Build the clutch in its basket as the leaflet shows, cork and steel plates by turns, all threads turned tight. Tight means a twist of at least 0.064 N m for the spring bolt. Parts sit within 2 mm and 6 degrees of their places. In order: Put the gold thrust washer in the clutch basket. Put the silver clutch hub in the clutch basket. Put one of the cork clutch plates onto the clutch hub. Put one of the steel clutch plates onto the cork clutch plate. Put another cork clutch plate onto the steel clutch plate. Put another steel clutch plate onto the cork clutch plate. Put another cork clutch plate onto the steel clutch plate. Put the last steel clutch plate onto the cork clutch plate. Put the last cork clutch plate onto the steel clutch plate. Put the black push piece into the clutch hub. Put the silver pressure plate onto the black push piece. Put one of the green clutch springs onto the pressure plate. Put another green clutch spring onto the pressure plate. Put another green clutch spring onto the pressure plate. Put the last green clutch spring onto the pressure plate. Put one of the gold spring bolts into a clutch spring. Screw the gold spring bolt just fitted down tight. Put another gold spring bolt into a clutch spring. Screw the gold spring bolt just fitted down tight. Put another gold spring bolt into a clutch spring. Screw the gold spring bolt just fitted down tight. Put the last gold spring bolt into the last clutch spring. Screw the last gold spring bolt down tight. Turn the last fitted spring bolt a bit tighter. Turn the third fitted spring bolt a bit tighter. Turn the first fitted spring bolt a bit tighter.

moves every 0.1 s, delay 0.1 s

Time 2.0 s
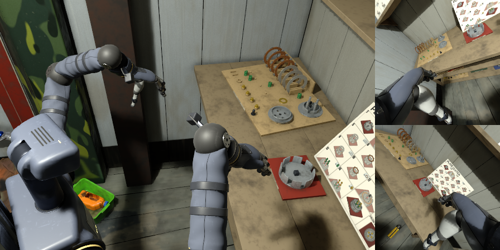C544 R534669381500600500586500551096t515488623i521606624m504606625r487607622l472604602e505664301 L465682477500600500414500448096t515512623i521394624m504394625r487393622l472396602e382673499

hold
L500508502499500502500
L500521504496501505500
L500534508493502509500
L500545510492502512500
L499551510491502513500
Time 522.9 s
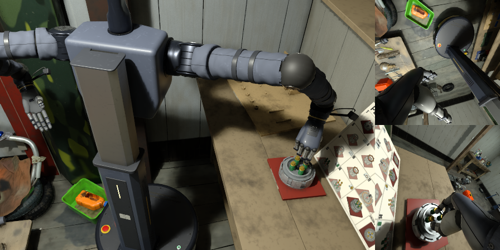C544 R606723442500600501455501411011t515528625i515565625m506543574r490540566l479539559e572622429 L355722496560509421510401496096t515512623i521394624m504394625r487393622l472396602e316634479

R500508500
hold
hold
R499500500
Rt500505500i500497500
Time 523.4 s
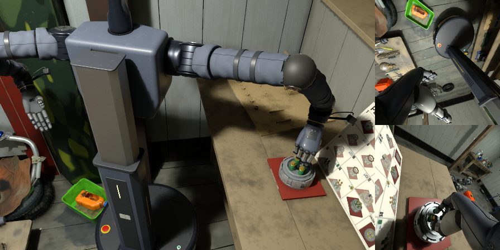C544 R606726442500600501455501411011t515528625i515565625m506543574r490540566l479539559e572623430 L355722496560509421510401496096t515512623i521394624m504394625r487393622l472396602e316634479

R500500500500501500500t500506500i500496500
R500500500500502500500t500506500i500496500
R500500500500502500500t500505500i500496500
R500500500500502500500t500500499i500496500
R500500500500502500500i500495500
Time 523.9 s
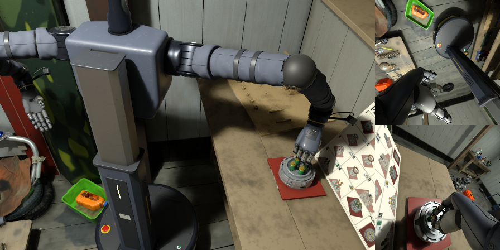C544 R606726442500600501453501412003t515534625i516560626m506543574r490540566l479539559e573623430 L355722496560509421510401496096t515512623i521394624m504394625r487393622l472396602e316634479

Rt501508498i501495498
R500501500500501500500t501511498i501494498m500500498r500500498l500500499
Ri501495498r500500497l500500498
R500500500500501500500i501494498m500500497
R500501499500502500500t501510497i501492497m500500497r500500497l500500498
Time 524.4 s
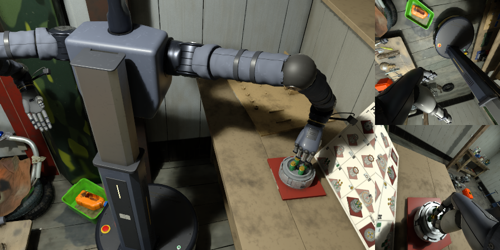C544 R606726442500600501451501413000t515535624i516558625m506543572r490540564l479539558e573623430 L355722496560509421510401497096t515512623i521394624m504394625r487393622l472396602e316634479

R500501499500506500500t501512497i501490497e500505498
R499500499500511500500t502513496i502489496m500500498r500501498l500501498
R500501500500513500500t502514495i502489496m500500498
R500501500500513501500t503516495i502488496r500501499
R499500500500512501500t504517494i502487495m500500498r500500499l500500499
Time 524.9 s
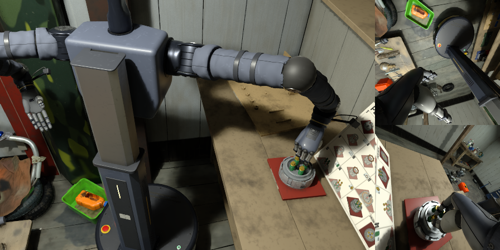C544 R606726442501600501439501421000t514535624i516557625m506544569r490541561l478540555e573625430 L355722496560509421510401496096t515512623i521394624m504394625r487393622l472396602e316634479

R499501500500512500500
R500501500500513500500t505519493i503485494r499500498l500500499
R499500500500513500500
R499501500500513500500t507521492i502484493m500500499l500501499
R500501500500513500500t507522491i501482492m500501498r500501499
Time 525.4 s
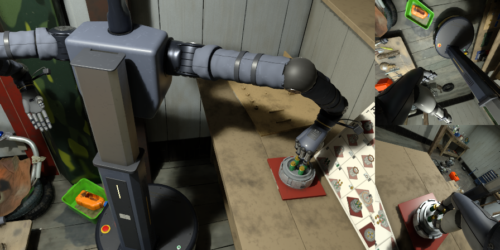C544 R606726442500600500420501440000t512536624i518556625m506544567r490541559l478540554e574627431 L355722496560509421510401496096t515512623i521394624m504394625r487393622l472396602e316634479

R500500500500513500500t508523491r500501499l501500499
R499500501501512500500t510525490i503481492r500501499l501500499
R499500501501507500500t512526490m500500499
R499500501500503500500t513527489i504480491r500500499l500500499
Rt513528488i504479490m500500499
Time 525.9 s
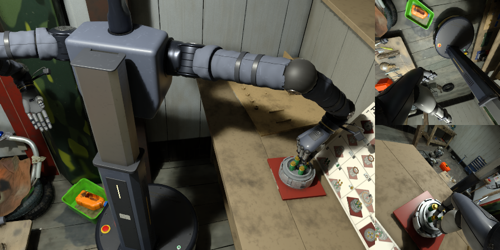C544 R606726442501600500410501456000t510536624i516556625m506545565r490542558l479541553e574627431 L355722496560509421510401496096t515512623i521394624m504394625r487393622l472396602e316634479

Rt513529487m500500499r500501498
Rt510523492i503483493r500501499
R500501501500499500500t504508498i501494498
R500501501500498500500t500499500i500501500m500500501r500499501
Rt500498500i499502500
R500501501501498500500t500497500i499503500
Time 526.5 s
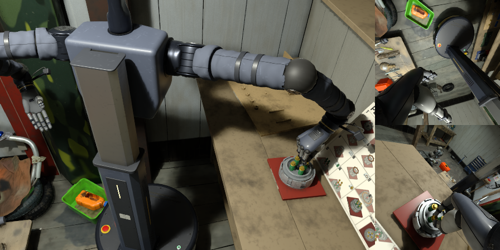C544 R606726442500600500411500455002t509534624i517557625m507545565r490542557l478541552e574627431 L355722496560509421510401496096t515512623i521394624m504394625r487393622l472396602e316634479

Rt500496500i499504500
R500500500t503495500i499505500m500499503r500500503l500500502
Rt504498500i499506500m500499504r500500504l501498505
Rt504500500i500502500m500500503r500499503
R500498500t503500500i500501500m500500502r500500502l500500503e499501498
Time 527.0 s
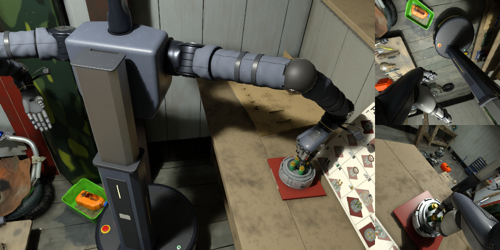C544 R606726442500600501411501454010t513529624i515564625m507544568r490542561l479540556e574627431 L355722496560509421510401496096t515512623i521394624m504394625r487393622l472396602e316634479

R500490500m500500502r500500502l500500503e496498494
R499484500500499500500r500500502l500500502e494495492
R498487499499496500500m500500502r500500502
R496493499500493500500m500500502r500500502l501500501
R496497499500491500500m500500502
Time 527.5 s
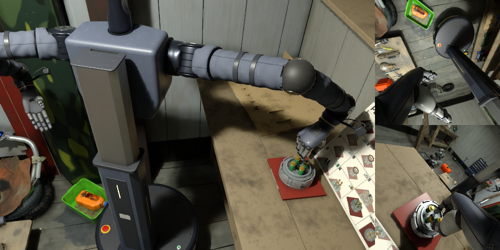C544 R606721442500600500413501451010t515529624i515565625m507544571r490541564l478539559e572626429 L355722496560509421510401496096t515512623i521394624m504394625r487393622l472396602e316634479

R496499500500491500500m499500502r500499501
R496500500500491500500m499500502r500499501
R495500499500492500500
R495499499500492500500m500500501
R496499500500491500500
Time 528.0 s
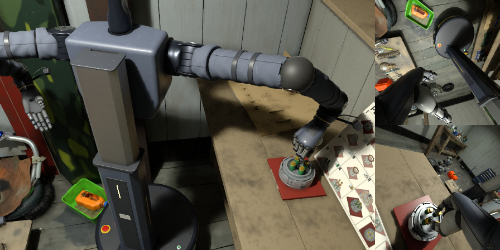C544 R603721442500600501423501436010t515529624i515565625m506543574r490540566l479539560e570622427 L355722496560509421510401496096t515512623i521394624m504394625r487393622l472396602e316634479

R496500500500491500500
R496500500500492500500
R496500499500492500500
R495500499500492500500
R495500499500492500500
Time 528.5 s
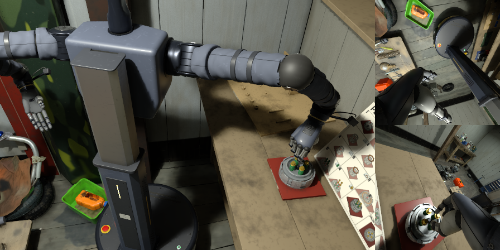C544 R601721441500600501435501424010t515529624i515565625m506543574r490540566l479539560e569620426 L355722496560509421510401496096t515512623i521394624m504394625r487393622l472396602e316634479

R495500500500491500500
R496500500500491500500e497498497
R496500499500492500500e497499497
R496500499500492500500e497498497
R495500500500491500500
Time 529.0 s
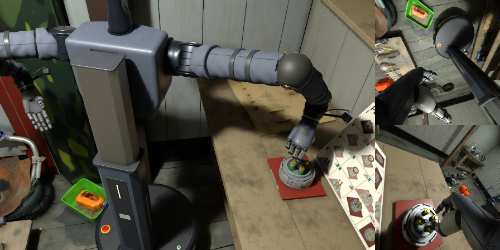C544 R598721441500600501448501415010t515529624i515565625m506543574r490540566l479539560e567619425 L355722496560509421510401496096t515512623i521394624m504394625r487393622l472396602e316634479

R495500500499491500500
R496500499499492500500
R496500499500492500500
R496501499500492500500
R496505500500493500500
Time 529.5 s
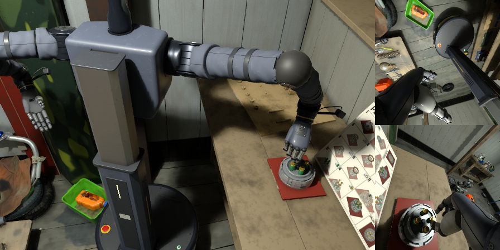C544 R596721441500600500461500408010t515529624i515565625m506543574r490540566l479539560e566617425 L355722496560509421510401496096t515512623i521394624m504394625r487393622l472396602e316634479

R496509500500494500500
R498512500500496500500
R500513500
R500508499
R500502500
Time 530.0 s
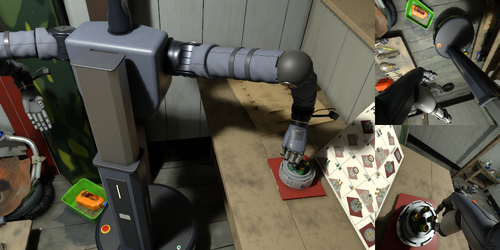C544 R595726441500600500470500405010t515529624i515565625m506543574r490540566l479539560e568618426 L355722496560509421510401496096t515512623i521394624m504394625r487393622l472396602e316634479

hold
hold
R500500500500502500500t500504500i500498500
R500500500500505500500i500497500
R500500500500506500500t500504500
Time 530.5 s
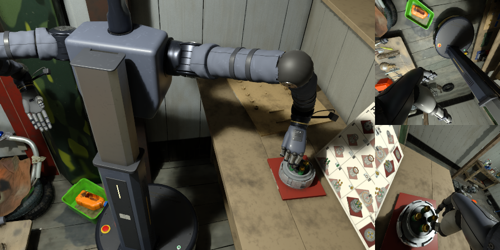C544 R594726441500600500469501405009t515530624i515564625m506543574r490540566l479539560e568618426 L355722496560509421510401496096t515512623i521394624m504394625r487393622l472396602e316634479

R500500501500505500500t500499500i500497500
R500500500500505500500t500499500i500497501
R500500500500504500500i500497500e499504497
R500500500500503500500i500495500e499503497
R500500500500502500500
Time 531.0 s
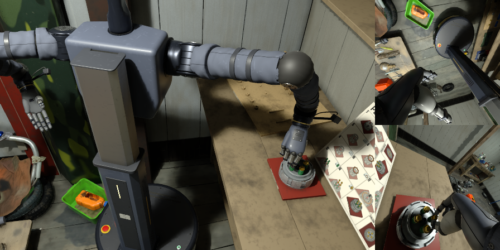C544 R594726441500600500460500409005t515531624i516560626m506543574r490540566l479539560e569619426 L355722496560509421510401496096t515512623i521394624m504394625r487393622l472396602e316634479

R500500500500502500500t501507498i501493498
R500500501500502500500t501508498m500500498r500500498l500500498
R500500501500506500500t501508498i501493497m500500497
R500500500500511500500t500508498i501492497r500500497l500500498
R500500500500512500500t501509498i502491497m500500498r500501498l500501498
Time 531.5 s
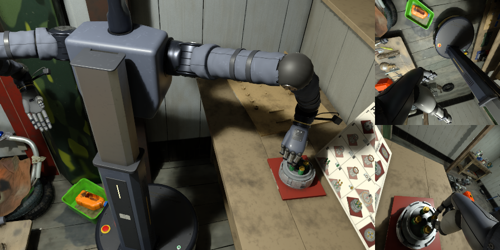C544 R594726441500600500454500411002t515534624i516557625m506544572r490540564l479539558e569620426 L355722496560509421510401496096t515512623i521394624m504394625r487393622l472396602e316634479

R500500500500512500500t502510497i502491497m500500498r500501498
R500500500501512500500t502511497i501490497m500500498l500500498
R500500500501513500500t502512496i501489496m500500498r500500499l500500499
R500500500500513500500t503513496i502487495m500500498r500500499l500500499
R500500501500512500500t504515496i502486495r500500498
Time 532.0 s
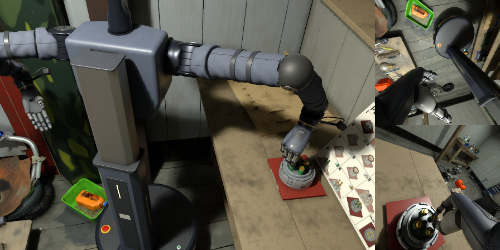C544 R594726441501600501432501427001t513534624i516556625m506544569r490541561l478540555e569621426 L355722496560509421510401496096t515512623i521394624m504394625r487393622l472396602e316634479

R500500501500512500500t505516495i502486494m500500498l501500499e500505498
R500500501500512500500t506517495i502485494r500501499
R500500501500512500500t508518494i503484494r500501499l500501499
R500500501500512500500t508520493i503483493m500500499l500501499
hold
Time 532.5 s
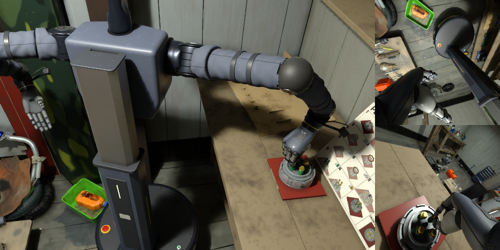C544 R595726441501600500417500444001t511534624i517555625m506544567r490542559l479541554e569623426 L355722496560509421510401496096t515512623i521394624m504394625r487393622l472396602e316634479

R500501501501502500500t509522492i503481492m500500499r499500499l500500499
Rt510523491i504480491m500500498
Rt510524490r500501498l500500499
Rt508519493i502484493r500501499
Rt503507498i502494498m500500501r500500501
R499500502500499500500t500499500i501501500l500500501
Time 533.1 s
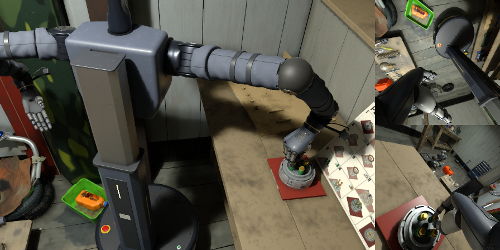C544 R595726440501600500415501448000t511534624i516555625m506544565r490543558l478541553e569623425 L355722496560509421510401496096t515512623i521394624m504394625r487393622l472396602e316634479

R499500502500498500500t500498500i501502500
R500501501500498500500t500497500i499503500
Rt500496500i499504500
R500500500500499500500t502498500i498506500m500500502r500500502l500500502
R500500500t503499500i498506500r500500503
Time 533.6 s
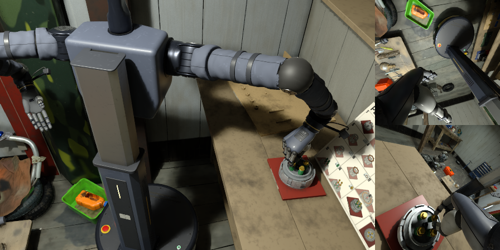C544 R594726441501600500416501446008t511530624i517560625m506544566r490542559l478541554e569623426 L355722496560509421510401496096t515512623i521394624m504394625r487393622l472396602e316634479

Ri499503500m500500502r500501503l501498503
R500498500t502497500i499504500m500500502r500500502l501498503
R500490500i500503500m500500502r500500502l501499503
R499481499m500500502
R498474500m500500502r500499501l500500502e488490489
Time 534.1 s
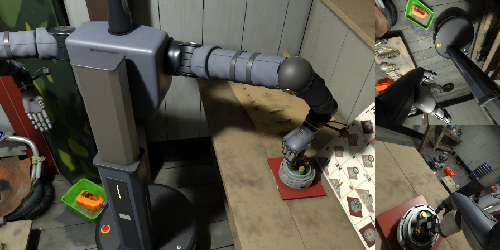C544 R595724441501600500416501446013t514527624i515566625m506544569r490542563l479539558e569622425 L355722496560509421510401496096t515512623i521394624m504394625r487393622l472396602e316634479

R496470501m500500502r500499501
R493469501m500500502r500499501
R490469502m500500502r500499501
R489470503m500500502r500499501
R489471502r500499501
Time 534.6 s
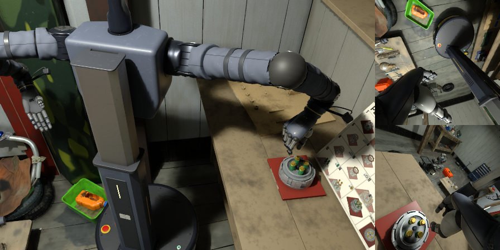C544 R591706442501600500416501446014t514527624i515568625m507544573r490541565l478539560e559612419 L355722496560509421510401496096t515512623i521394624m504394625r487393622l472396602e316634479

R491475502m500500501e486491492
R493481501
R496490500
R499497500
hold
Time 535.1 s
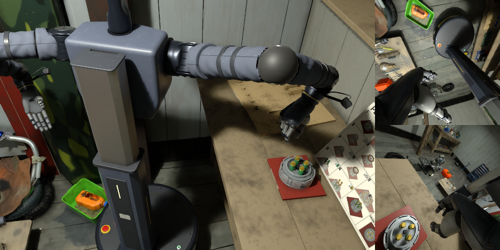C544 R587696442501600500416501446014t514527624i515568625m507544574r490540566l478539560e554609416 L355722496560509421510401496096t515512623i521394624m504394625r487393622l472396602e316634479

hold
hold
hold
hold
hold
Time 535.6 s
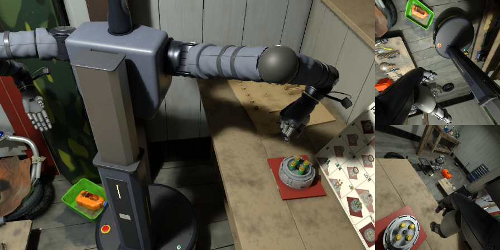C544 R587696442501600500416501446014t514527624i515568625m507544574r490540566l478539560e555609416 L355722496560509421510401496096t515512623i521394624m504394625r487393622l472396602e316634479

hold
hold
hold
hold
hold
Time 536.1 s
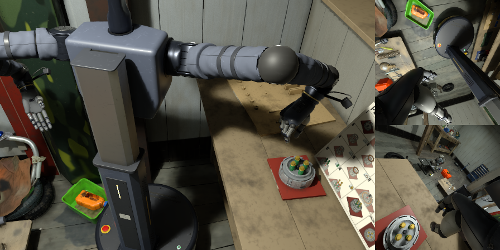C544 R587696442501600500416501446014t514527624i515568625m507544574r490540566l478539560e555609416 L355722496560509421510401496096t515512623i521394624m504394625r487393622l472396602e316634479

done
